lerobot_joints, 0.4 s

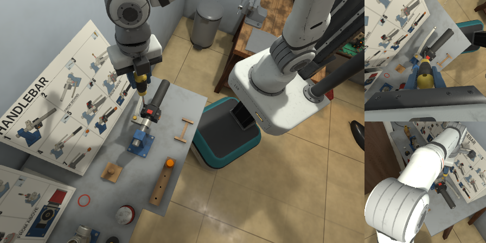R joints 14 21 94 4 67 -101, 572 -112 284, -1 7 -100, -100 8 1, 31. Torso joints 497. Camera 685 174 745, -30 -26 -92, -85 52 13
{"j1.pos": 14.0, "j2.pos": 20.8, "j3.pos": 93.9, "j4.pos": 4.1, "j5.pos": 66.8, "j6.pos": -101.2, "grip.pos": 28, "t1.pos": 496.9}

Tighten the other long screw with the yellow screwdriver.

{"j1.pos": 14.0, "j2.pos": 21.0, "j3.pos": 95.0, "j4.pos": 4.3, "j5.pos": 64.9, "j6.pos": -95.4, "grip.pos": 0, "t1.pos": 496.9}
